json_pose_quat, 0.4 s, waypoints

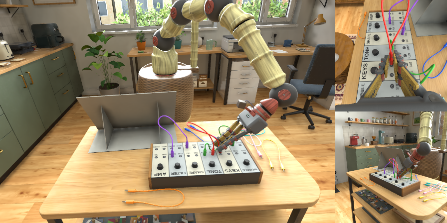R 635 199 104, -1 -68 -73, -100 0 1, 11. Base. Camera 1210 -8 576, -88 1 -48, 3 100 -4
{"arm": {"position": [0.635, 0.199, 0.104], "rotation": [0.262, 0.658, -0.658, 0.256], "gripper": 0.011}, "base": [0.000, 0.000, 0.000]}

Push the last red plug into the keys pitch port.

{"arm": {"position": [0.636, 0.203, 0.100], "rotation": [0.202, 0.676, -0.680, 0.200], "gripper": 0.007}}
